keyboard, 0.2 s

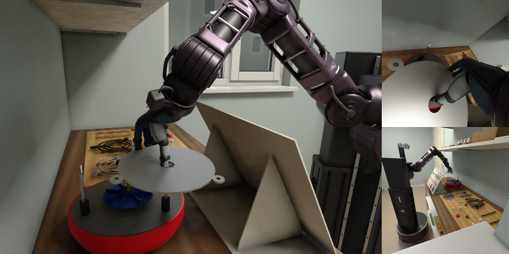R -71 181 445, 0 100 0, -74 0 67, 39, tips 13 5 105, 13 74 105, 6 38 52, -8 35 47, -18 35 43. Base. Camera 375, 1 25 97, 100 -2 0

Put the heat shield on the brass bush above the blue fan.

> a16 f1 w16 k1 l1 x15
